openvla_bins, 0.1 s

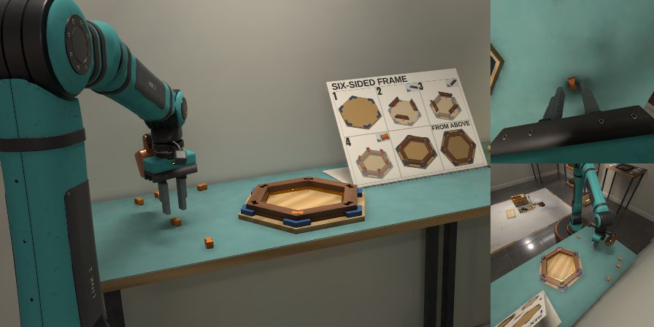R -161 97 1241, 6 96 26, -79 21 -58, 31. Camera 455, -6 -96 -26

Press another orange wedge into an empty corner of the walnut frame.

128 133 129 128 128 128 72
